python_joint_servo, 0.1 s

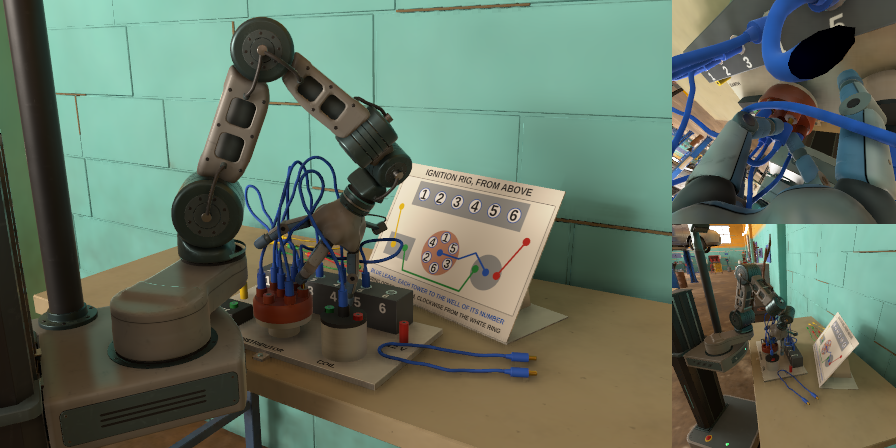R joints -47 66 14 127 -33 70 134, 349 156 118, -46 35 -81, -57 -82 -3, 9, tips 0 -13 156, 97 0 156, 0 15 157, -98 0 155. Torso joints 575. Base. Camera -78 -905 529, 41 87 -27, 90 -43 -2
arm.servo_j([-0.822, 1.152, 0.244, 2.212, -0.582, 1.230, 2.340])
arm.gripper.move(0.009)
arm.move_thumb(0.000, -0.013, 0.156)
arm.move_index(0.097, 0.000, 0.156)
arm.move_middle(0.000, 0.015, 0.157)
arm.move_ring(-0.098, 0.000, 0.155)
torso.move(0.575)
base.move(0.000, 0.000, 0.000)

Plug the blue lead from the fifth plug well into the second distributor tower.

arm.servo_j([-0.825, 1.147, 0.261, 2.217, -0.547, 1.204, 2.313])
arm.gripper.move(0.000)
arm.move_thumb(0.000, 0.008, 0.143)
arm.move_middle(0.000, -0.018, 0.134)
arm.move_ring(-0.097, 0.000, 0.156)
